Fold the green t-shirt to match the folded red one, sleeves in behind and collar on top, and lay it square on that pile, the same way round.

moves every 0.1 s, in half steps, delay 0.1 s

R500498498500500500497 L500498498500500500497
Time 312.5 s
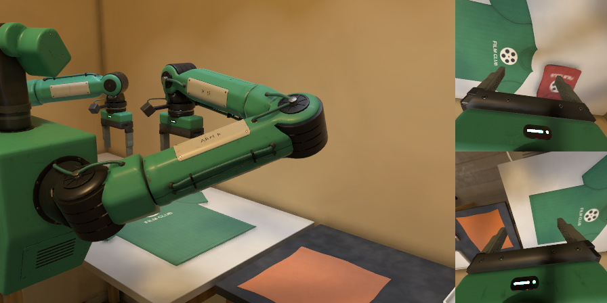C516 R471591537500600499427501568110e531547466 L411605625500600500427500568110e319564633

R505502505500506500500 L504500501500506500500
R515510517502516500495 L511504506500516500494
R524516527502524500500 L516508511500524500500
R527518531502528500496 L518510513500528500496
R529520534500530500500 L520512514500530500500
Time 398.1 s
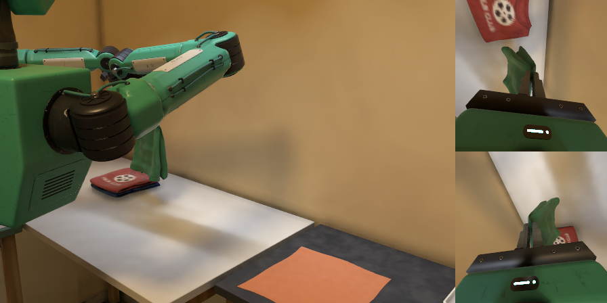C516 R438584628536590525426544449007e495522555 L419582655536590525574456551006e311537632

B505515568
B504513557
B503510545
B503507531
B502503516
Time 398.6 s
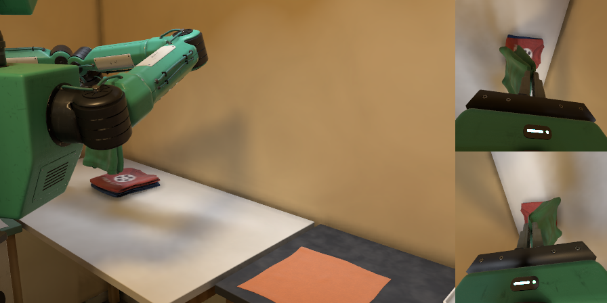C516 R402584643530590532439544434007e472522585 L378582666530590531562456565006e275537620

hold
hold
hold
hold
hold
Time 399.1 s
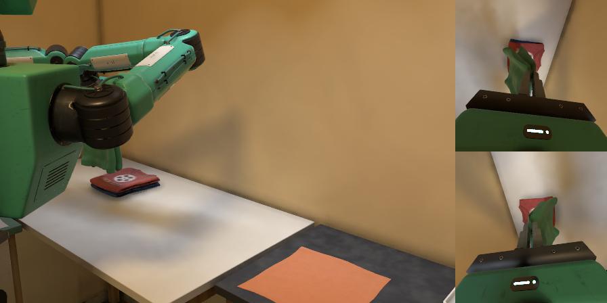C516 R400584644530590532440544433007e468522589 L376582666529590532561456566006e271537618

hold
hold
hold
hold
hold
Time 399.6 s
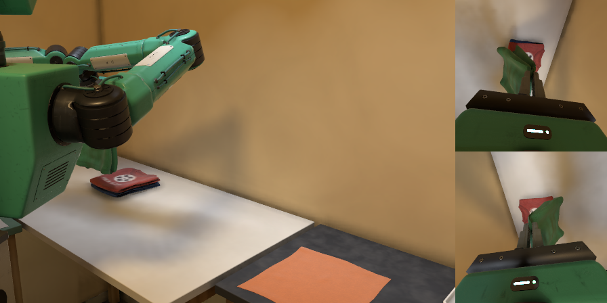C516 R400584644530590532440544433007e468522589 L376582666529590532561456566006e271537618

hold
hold
hold
hold
hold
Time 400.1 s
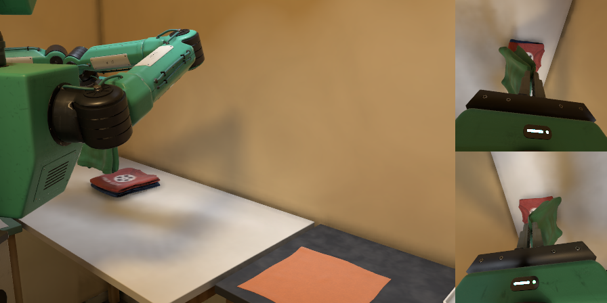C516 R400584644530590532439544433007e468522589 L376582666529590532561456566006e271537618

hold
hold
hold
hold
hold
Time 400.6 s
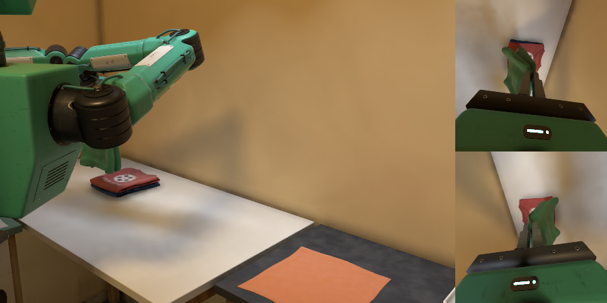C516 R400584644530590532439544433007e468522589 L376582666529590532561456566006e271537618

hold
hold
hold
R511498508502500498500 L511498508502500498500
R519498518 L519498520
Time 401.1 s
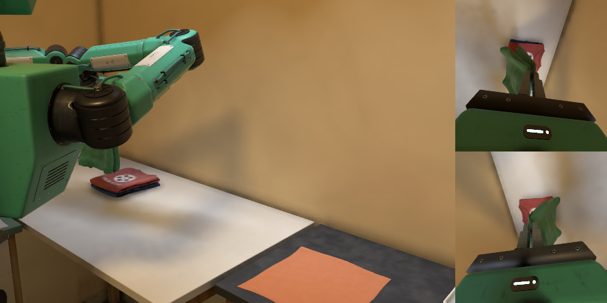C516 R400584644530590532440544433007e468522589 L376582666530590532561456566006e271537618

R526498525505502497500 L526498525505500497500
R526500525505502497500 L526498527505500497500
R526498525505502497500 L526498527505500495500
R526498525507502497500 L526498527505500495500
R528498527507502497500 L526498527507500495500
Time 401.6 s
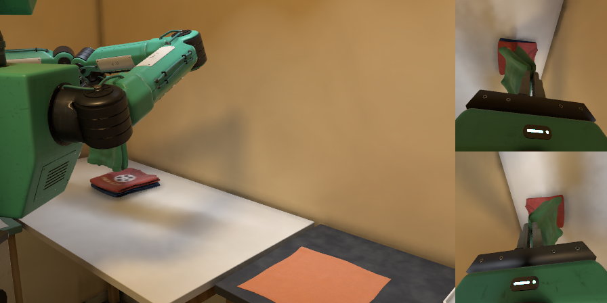C516 R406584651533588535440548436007e470522588 L382582674533588535559452565006e277539620

R526500527505500497500 L528498527507500497500
R527500529505502495500 L527498529505500497500
R529500530507502495500 L529500530505500495500
R529498530507502497500 L527500529505500495500e531506510
R530498528507502497500 L527500529507500495500e529500507
